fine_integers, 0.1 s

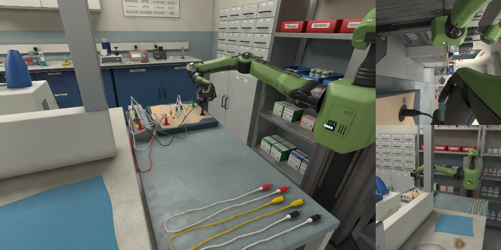R 421 -448 98, 55 55 -62, -59 79 18, 6, tips 17 32 106, 18 62 108, 7 43 74, -10 40 66. Base. Camera 912 289 411, -43 -79 -45, -88 47 1
42072,-44807,9814,-6301,22147,5365,612,1718,3176,10645,1781,6228,10766,658,4347,7411,-992,4039,6577,0,0,0

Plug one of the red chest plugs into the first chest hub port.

42582,-43096,11248,-5510,23706,5358,620,1735,3155,10589,1751,6207,10761,655,4349,7423,-950,3981,6504,4,0,0
